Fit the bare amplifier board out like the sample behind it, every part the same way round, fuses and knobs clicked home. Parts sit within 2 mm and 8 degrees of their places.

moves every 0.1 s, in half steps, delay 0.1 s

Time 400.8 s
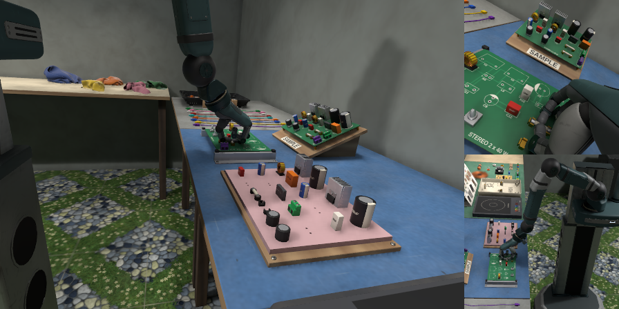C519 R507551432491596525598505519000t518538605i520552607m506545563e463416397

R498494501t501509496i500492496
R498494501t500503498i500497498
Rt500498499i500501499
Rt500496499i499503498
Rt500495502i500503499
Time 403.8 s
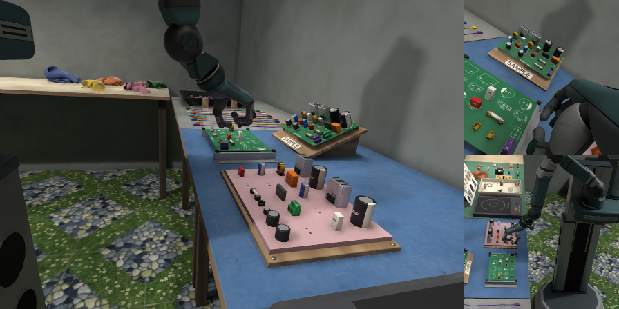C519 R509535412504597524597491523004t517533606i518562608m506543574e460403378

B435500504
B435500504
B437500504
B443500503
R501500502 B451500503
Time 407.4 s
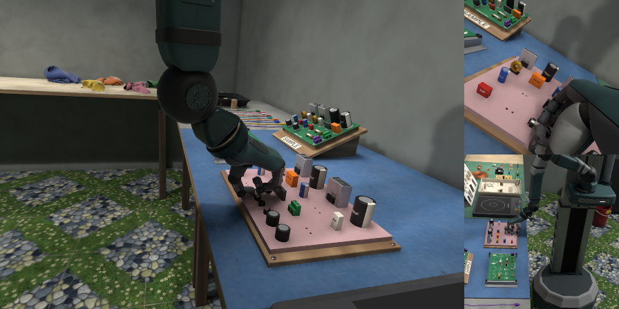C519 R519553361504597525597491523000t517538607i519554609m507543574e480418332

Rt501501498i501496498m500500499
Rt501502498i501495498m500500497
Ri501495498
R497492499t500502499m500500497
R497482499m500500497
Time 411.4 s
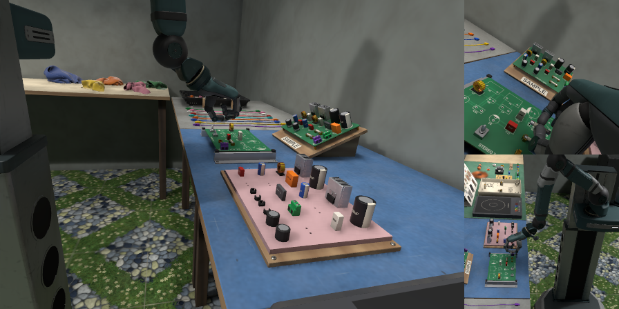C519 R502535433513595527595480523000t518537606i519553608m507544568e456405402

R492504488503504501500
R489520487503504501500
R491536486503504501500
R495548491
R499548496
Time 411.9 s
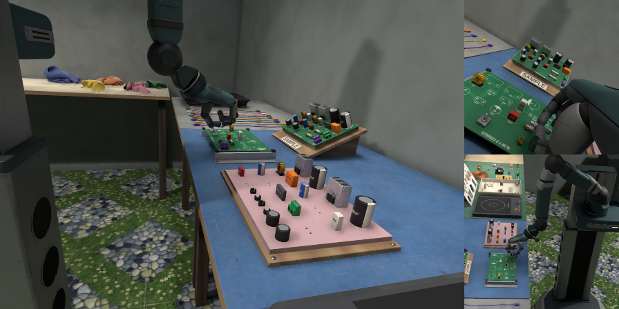C519 R500540430514595529596480519000t518537606i519553608m507544568e458408402

R500538500
R500524500
R499514498
R499506498
R500502500
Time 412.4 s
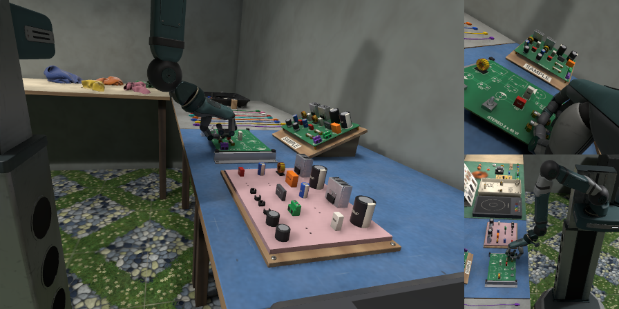C519 R500548430514595529596480519000t518537606i519553608m507544568e463416404

hold
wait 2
R499502498503502501500
hold
R502504499
hold
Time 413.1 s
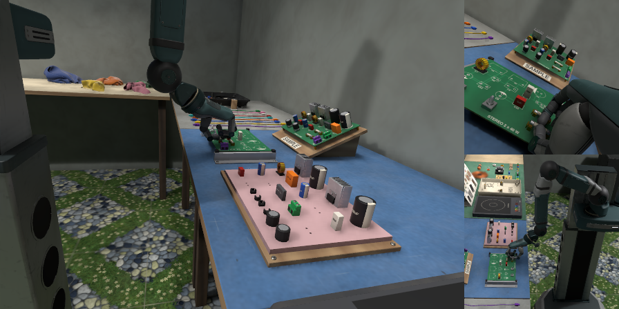C519 R500548430513595529596481518000t518537606i519553608m507544568e463417405

R500504500
R500504500
hold
hold
R499502498i501496498
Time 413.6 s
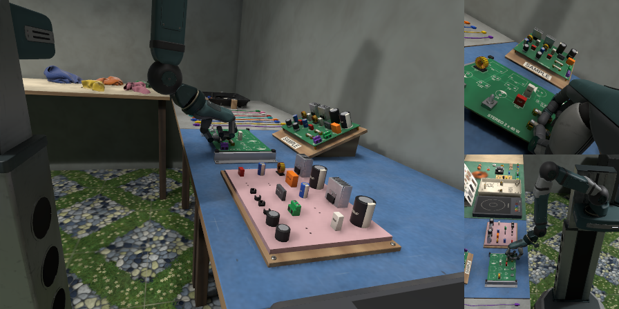C519 R500549430513595529596481518000t518537606i519553608m507544568e463418405

R499506498t500505498i501494497m500500499
R500508500t500507497i501493496m500501498
R498510501t501508496i502492495m500500497
R498512501t501509496i502491495m500500497
R498512501t501510495i502489494m500501497
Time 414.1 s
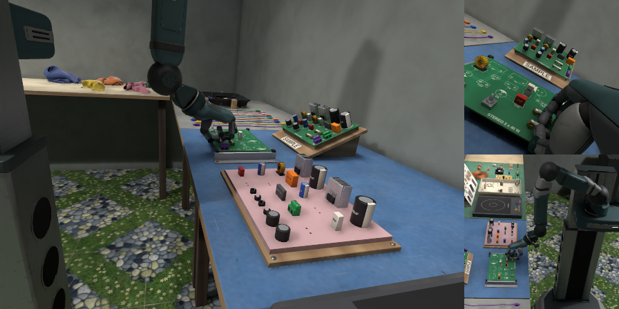C519 R500550430514595530596480518000t518537606i519553607m507544566e464418405

R497512499t501510495i500487493
R497514499t501511494i501487492
R497514499501500502500
R497514499
hold
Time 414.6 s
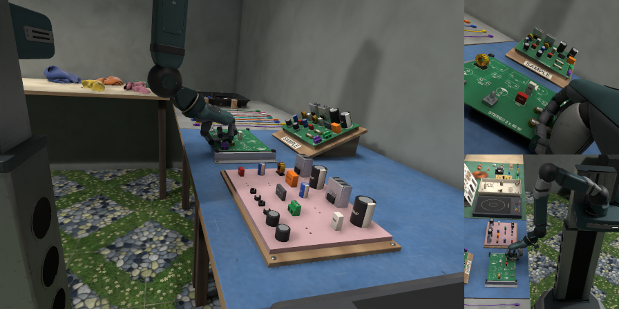C519 R500551430514594530596480518000t517538605i520554607m507545563e464420405

R497514499
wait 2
R497504499
R497498499t501508496i501490495
R497498499t500503498i500496498
R497498499500500500500t500499499i499501499
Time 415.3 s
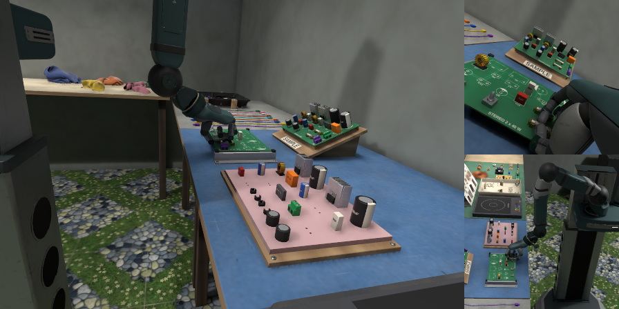C519 R500550430513595530597481518000t517538605i521554608m507545563e464419405

Rt500497500i499503499
Rt500496501i500503499
Rt500498500
Ri500503500m500500501
Rt500499500i499503500m500499505
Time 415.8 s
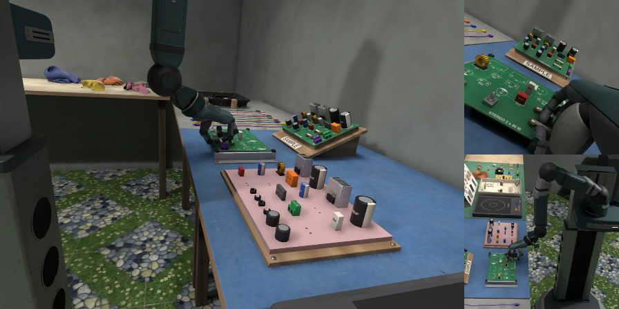C519 R500550430513595530597481518001t517535605i519557607m507545563e464419405

Rt500498501i499503501m500500506
R500494500m500500506
R500486500m499500506
R500472500
R500460500m500499504
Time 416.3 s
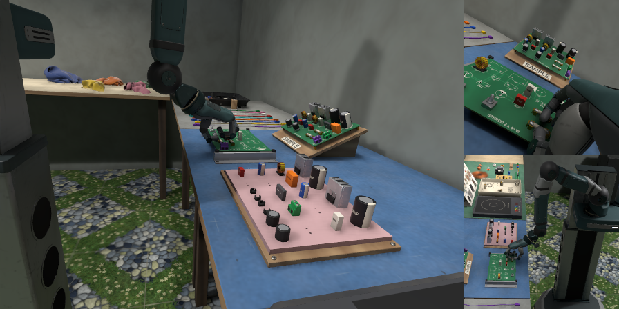C519 R500548430513595530597481518003t517534606i518560608m506544571e463418405

R500450500m500500502
R500444500m500499501
R500446500
R500456500
R500468500
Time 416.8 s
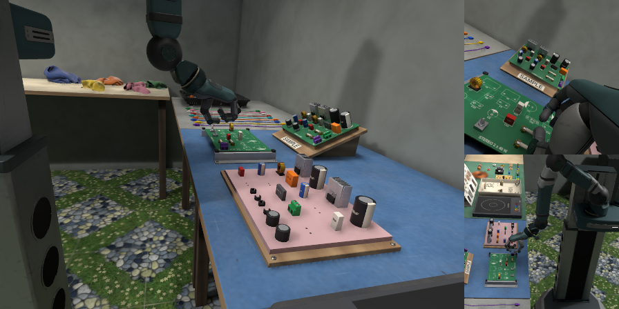C519 R500535430513595530597481518003t517534606i518561608m506543574e457405401

R500480500
hold
R501498502
hold
hold
Rt501500501
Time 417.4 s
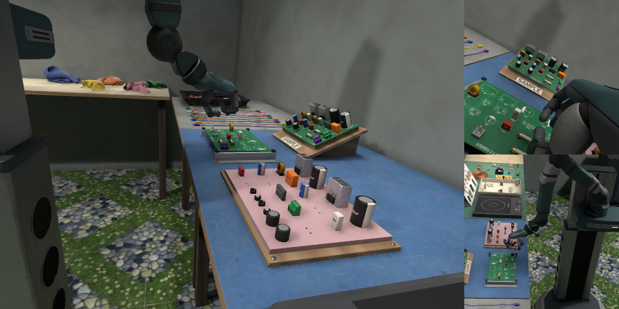C519 R500532430513595530597481518003t517534606i518560608m506543574e454401400

Rt501496505i499505506
Rt501484514i497518515
Rt501471518i497535517
Rt500461512i498535509
Rt499469504i500526500
Rt497482499
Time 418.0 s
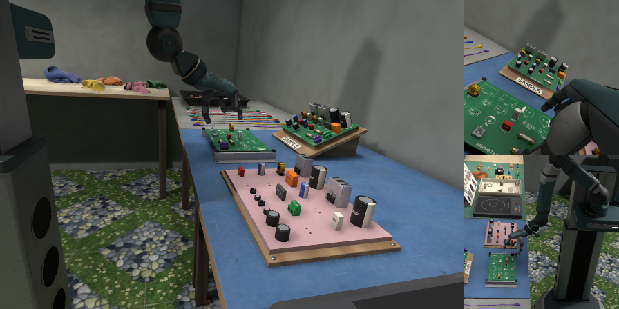C519 R500532430513595530597481518055t518500625i515597626m506543574e454401400

hold
Rt498498499
Ri500501500
R499500498t500506501i500488502
R502500493498500501500t500517501i500482502
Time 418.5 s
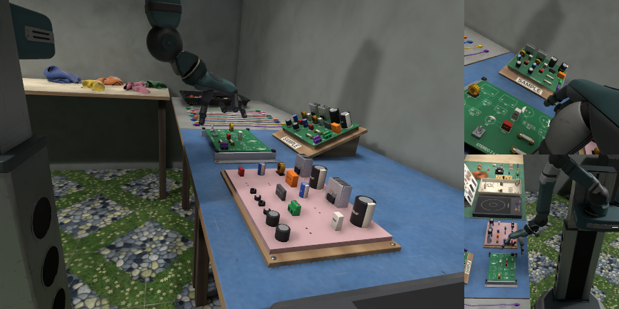C519 R500532430513595530597481518071t515488623i515606624m506543574e454401400

R505500484494500502500
R510502472490500503500t500513500i500489500
R514504458489502504500t500513500i500489500
R519506443483502506500t500514500i500489500
R524508431480502509500t500513500i500489500
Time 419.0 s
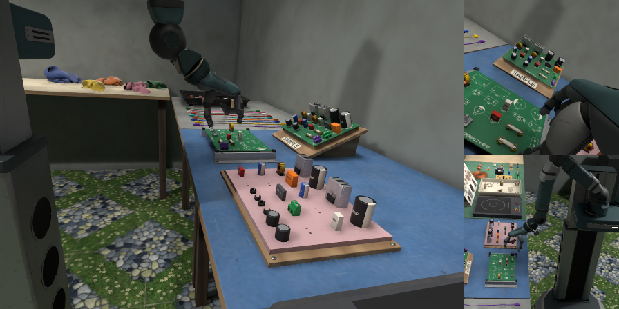C519 R503533421511597521597486518034t516513624i515580626m506543574e455400395

R524508425480500509500t500510500i500488500
R525508427480500509500t500509500i500487500
R521506436484500509500t500508500i500491500
R517506448488500508500t500509500i500493500
R511504463491500505500t500502499i500494498
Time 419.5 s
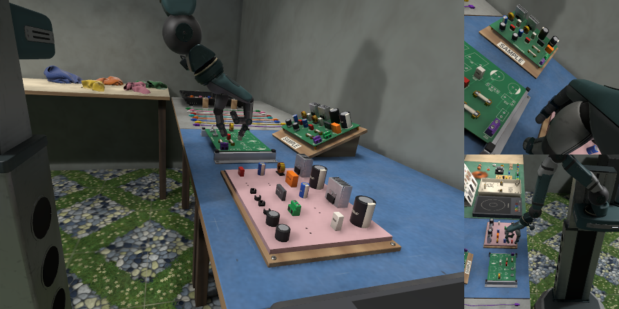C519 R508535404503600505598496519012t516527624i516565626m506543574e457398386

R507502477t500509497i501486496m500500498
R505500488498500501500t500502499i500496499m500501500
Rt500510498i501492498m500500499
Rt501515496i502488495m500500497
Rt500498501i500503501m500500501
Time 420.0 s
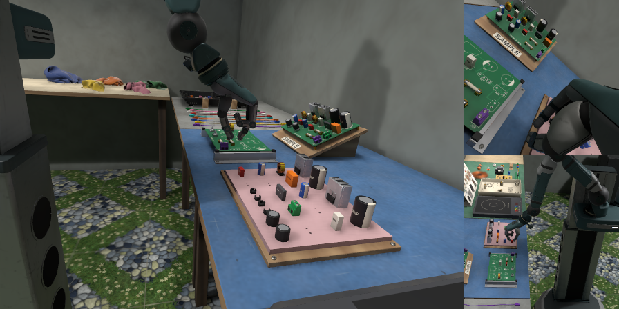C519 R509535401502600503598498519000t516538622i517552622m506543572e457398385

Ri498511503 B498500500
Rt499493503 B489500501
B474500503
B461500506
B457500507
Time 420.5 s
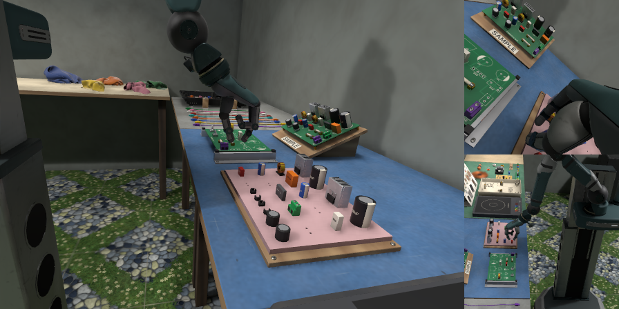C519 R511535395502600502598498520006t515531624i515562625m506544574e458398380

B464500506
B480500504
hold
hold
hold
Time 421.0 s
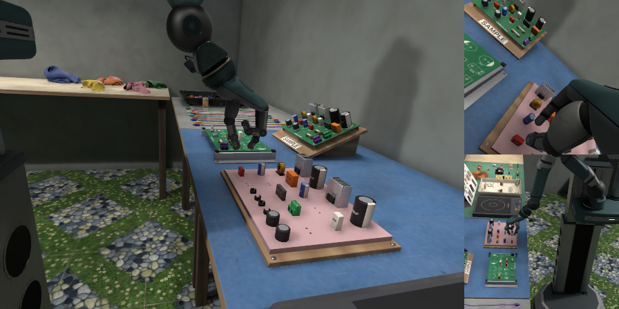C519 R513535385502600503598498521006t515531625i515562625m506544574e461398367

hold
hold
hold
R500506500
R499516498
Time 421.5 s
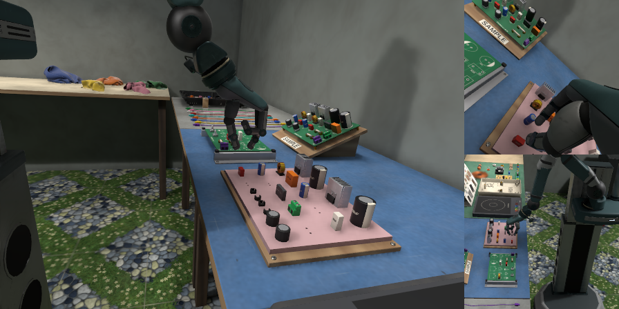C519 R513535385502600503598498521006t515531625i515562625m506544574e461399367

R499530496
R499540498500500500500
R499548498
R499546498
R499534498
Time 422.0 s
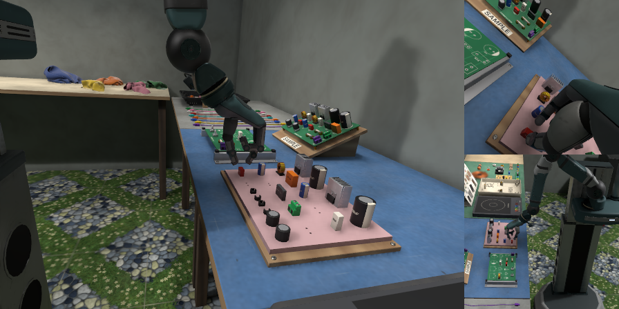C519 R513546384502600503598498521006t515531625i515562625m506544574e468407369

R500522500
R500510500
hold
hold
Rt500506500i500496501
hold
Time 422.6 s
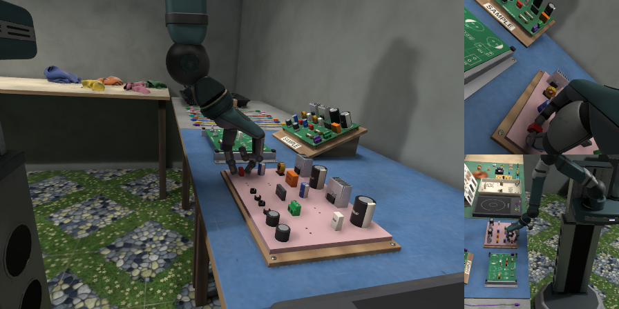C519 R513549384502600503598498521005t515532625i515562626m506544574e469410369

Rt500506500i500495500
Rt500506500i501492500
Rt500502499i500496499
Rt501505498i501493498m500500499
Rt501507497i501493497m500500497
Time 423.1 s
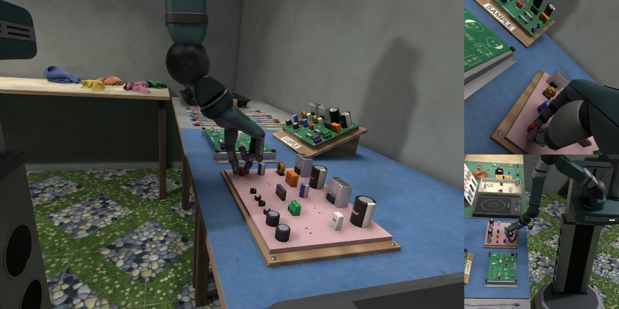C519 R513548384502600503598498521000t515536625i516557626m506544574e469410369

Rt501509497i501492497
Rm500500497
R500494500i501492498m500500497
R500486500
R500472500m500500497
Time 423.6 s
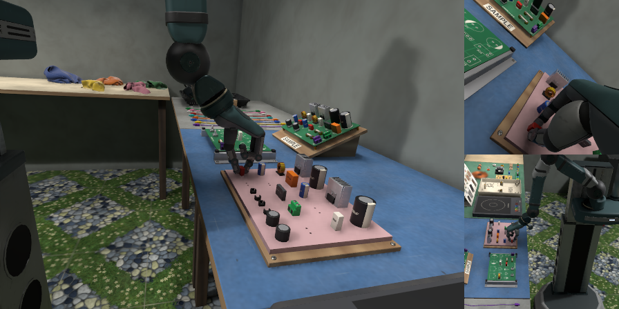C519 R513547384502600503598498521000t515537624i516557626m506544569e469409369

R500460500
R501446502t501507498m500500497
R506440504
R514456512
R525476517501498502500
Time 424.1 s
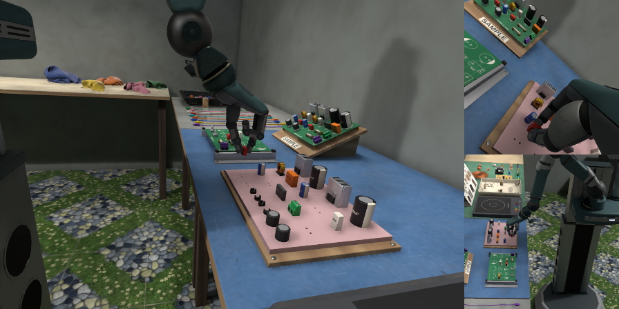C519 R513536385502600503598498521000t515537624i516557626m506544566e462400368

R525490517
R517496513500498500500
R506500506
hold
hold
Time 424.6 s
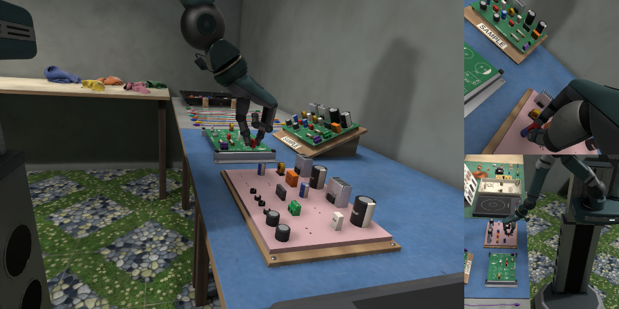C519 R518534388501600503597498523000t515537624i516557626m506544566e461399368

hold
hold
B506500500
B517500500
B530500499
R499500504 B541500498
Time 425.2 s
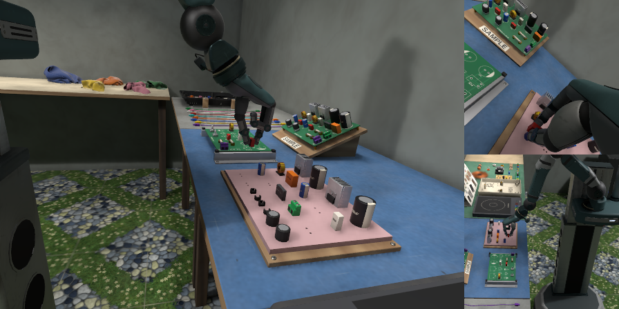C519 R517534392501600503597498523000t515537624i516557626m506544566e460399371

B550500497
B557500497
B563500497
B566500497
B567500497
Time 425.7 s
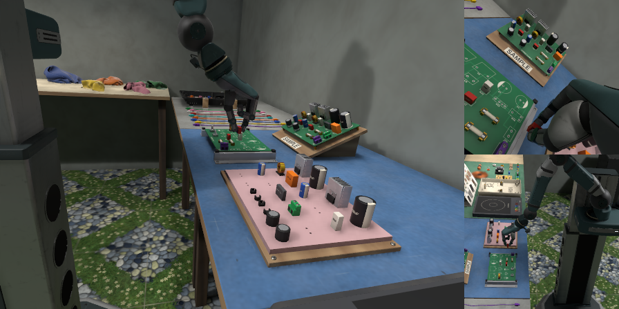C519 R509534423501600503598498522000t515537624i516557626m506544566e452399404

B566500497
B561500497
B555500498
B546500498
B536500499
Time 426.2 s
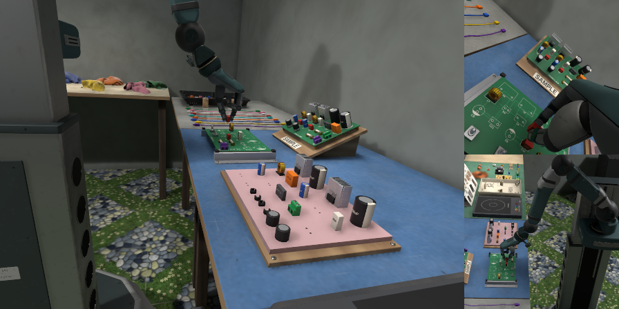C519 R503534450501600503598498521000t515537624i516557626m506544566e446399429

B524500499
B512500499
hold
hold
hold
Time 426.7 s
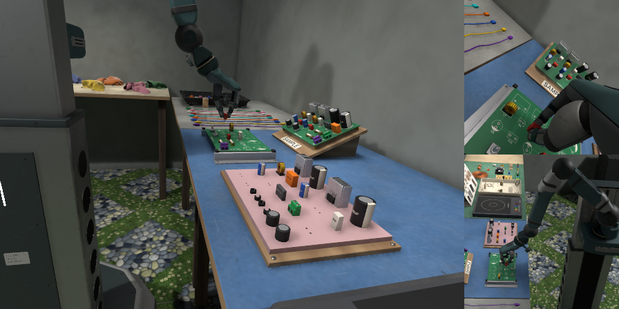C519 R501534457501600503598498520000t515537624i516557626m506544566e444399439

hold
hold
hold
R498502501501500497500
R497506503501498496500
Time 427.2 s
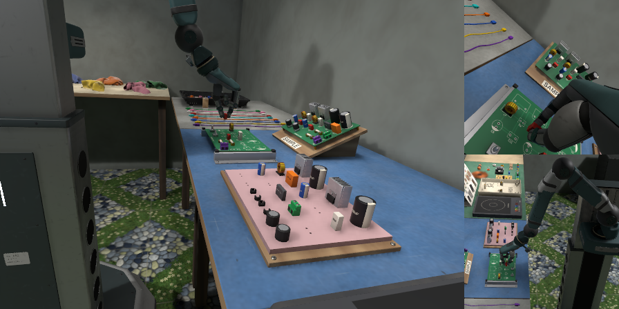C519 R501534458502600503598497521000t515537624i516557626m506544566e444399439

R496514508501498491500
R495522510502496487500
R494532508503498489500
R496538506501498491500
R499532504
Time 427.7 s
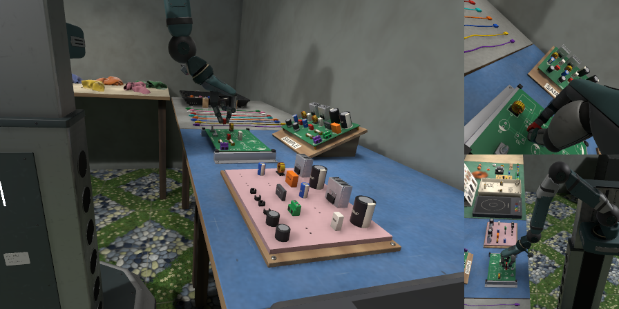C519 R500540460511599505597489523000t515537624i516557626m506544566e449405442

R499522503
R498512501
R500506500
hold
R500500500
